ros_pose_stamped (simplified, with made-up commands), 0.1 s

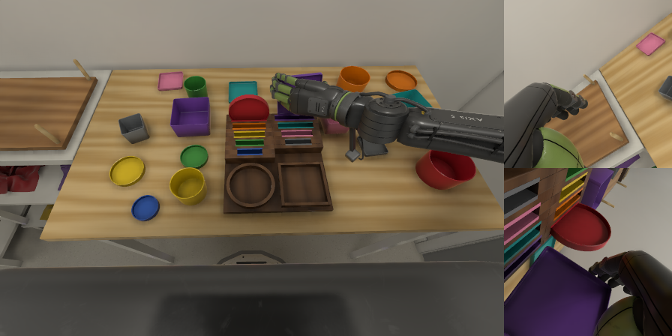R 518 -123 136, 96 2 -29, -5 99 -9, 96, tips 15 -13 123, 21 106 124, 4 107 125, -13 106 121, -28 100 105. L 340 477 328, 0 0 -100, -100 0 0, 96, tips 15 12 123, 21 -106 124, 4 -106 125, -13 -107 122, -28 -104 102. Base. Head -1 61. Camera 87 0 509, 49 -1 -87, -1 -100 0
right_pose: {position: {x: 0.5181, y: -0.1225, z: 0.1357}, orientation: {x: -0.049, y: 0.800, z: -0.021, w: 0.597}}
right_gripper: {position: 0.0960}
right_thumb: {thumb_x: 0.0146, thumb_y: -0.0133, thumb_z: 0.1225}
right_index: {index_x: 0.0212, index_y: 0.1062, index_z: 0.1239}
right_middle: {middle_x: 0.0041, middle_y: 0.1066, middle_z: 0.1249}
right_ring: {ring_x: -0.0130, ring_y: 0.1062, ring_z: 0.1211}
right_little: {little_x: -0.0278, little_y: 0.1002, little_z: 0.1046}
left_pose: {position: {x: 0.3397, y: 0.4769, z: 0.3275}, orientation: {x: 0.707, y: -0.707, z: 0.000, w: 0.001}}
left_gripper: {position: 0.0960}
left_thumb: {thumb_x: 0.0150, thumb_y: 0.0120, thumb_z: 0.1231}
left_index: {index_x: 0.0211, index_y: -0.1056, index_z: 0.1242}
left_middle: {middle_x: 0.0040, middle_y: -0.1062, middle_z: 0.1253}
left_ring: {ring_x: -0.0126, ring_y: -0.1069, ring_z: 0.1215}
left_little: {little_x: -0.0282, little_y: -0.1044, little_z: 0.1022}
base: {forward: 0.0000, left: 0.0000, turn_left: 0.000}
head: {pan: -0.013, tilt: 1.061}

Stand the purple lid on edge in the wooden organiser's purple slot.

right_pose: {position: {x: 0.5177, y: -0.1221, z: 0.1338}, orientation: {x: -0.049, y: 0.802, z: -0.022, w: 0.595}}
right_gripper: {position: 0.0897}
right_thumb: {thumb_x: 0.0133, thumb_y: 0.0023, thumb_z: 0.1265}
right_index: {index_x: 0.0212, index_y: 0.0972, index_z: 0.1266}
right_middle: {middle_x: 0.0048, middle_y: 0.1037, middle_z: 0.1256}
right_ring: {ring_x: -0.0128, ring_y: 0.1029, ring_z: 0.1217}
right_little: {little_x: -0.0280, little_y: 0.1016, little_z: 0.1042}
left_pose: {position: {x: 0.3399, y: 0.4771, z: 0.3274}, orientation: {x: 0.707, y: -0.707, z: 0.000, w: 0.001}}
base: {forward: -0.0001, left: -0.0001, turn_left: 0.000}
head: {pan: -0.011, tilt: 1.060}
